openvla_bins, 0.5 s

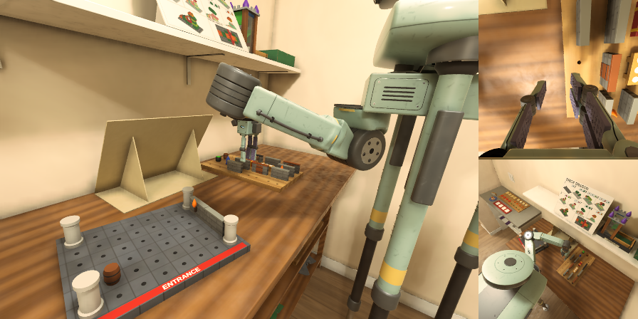R 31 -13 881, -6 96 28, 65 -18 74, 38. Base. Camera 355, 6 -96 -28

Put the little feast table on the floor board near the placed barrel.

184 113 204 128 118 125 81 128 128 128
